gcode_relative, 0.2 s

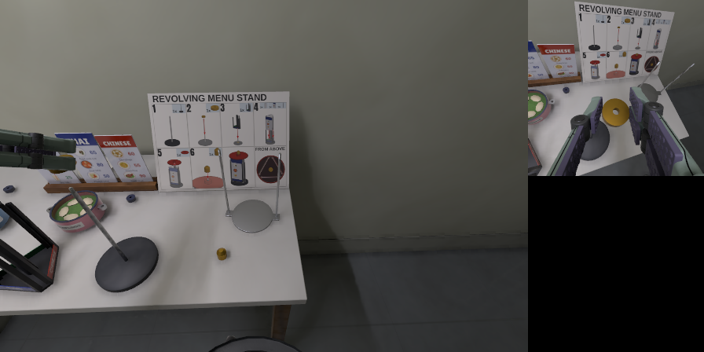R 547 280 342, 66 -38 -65, -32 -92 21, 34. Base. Camera 239 -8 552, 74 -7 -67, -9 -100 0

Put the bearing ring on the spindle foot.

G91 G1 X5.5 Y15.7 Z-22.3 A0.0 B0.1 C2.3 S24.3
